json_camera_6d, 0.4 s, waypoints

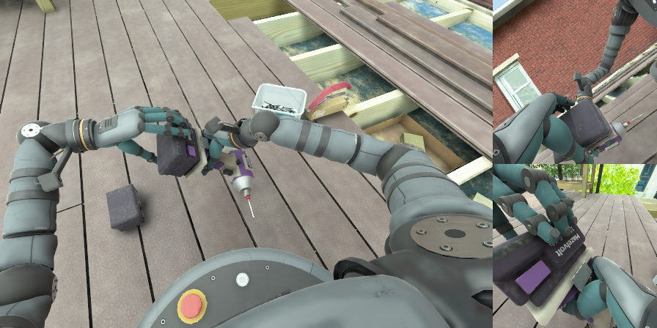R -115 -5 590, -46 73 51, -50 -68 53, 20, tips 21 17 125, 21 58 123, 5 47 111, -11 53 114, -32 59 111. L -166 -40 487, 66 27 70, -70 55 45, 96, tips 15 10 124, 21 -104 125, 4 -102 126, -13 -103 122, -28 -102 103. Head -25 56. Camera 652, 0 -56 -83
{"right": {"position": [-0.115, -0.005, 0.590], "rotation": [-0.736, 0.011, -0.677, -0.500, -0.682, 0.533], "gripper": 0.020, "thumb": [0.021, 0.017, 0.125], "index": [0.021, 0.058, 0.123], "middle": [0.005, 0.047, 0.111], "ring": [-0.011, 0.053, 0.114], "little": [-0.032, 0.059, 0.111]}, "left": {"position": [-0.166, -0.040, 0.487], "rotation": [0.269, 0.788, -0.554, -0.704, 0.553, 0.446], "gripper": 0.096, "thumb": [0.015, 0.010, 0.124], "index": [0.021, -0.104, 0.125], "middle": [0.004, -0.102, 0.126], "ring": [-0.013, -0.103, 0.122], "little": [-0.028, -0.102, 0.103]}, "head": [-0.437, 0.978]}

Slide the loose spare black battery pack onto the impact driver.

{"right": {"position": [-0.113, -0.008, 0.588], "rotation": [-0.744, 0.016, -0.668, -0.499, -0.679, 0.539], "gripper": 0.005, "thumb": [0.020, 0.030, 0.124], "index": [0.021, 0.051, 0.121], "middle": [0.005, 0.041, 0.106], "ring": [-0.011, 0.048, 0.111], "little": [-0.024, 0.049, 0.108]}, "left": {"position": [-0.210, -0.049, 0.444], "rotation": [0.267, 0.791, -0.551, -0.705, 0.550, 0.448], "gripper": 0.096, "thumb": [0.015, 0.010, 0.124], "index": [0.021, -0.106, 0.124], "middle": [0.004, -0.102, 0.126], "ring": [-0.013, -0.102, 0.122], "little": [-0.028, -0.102, 0.103]}, "head": [-0.453, 0.977]}
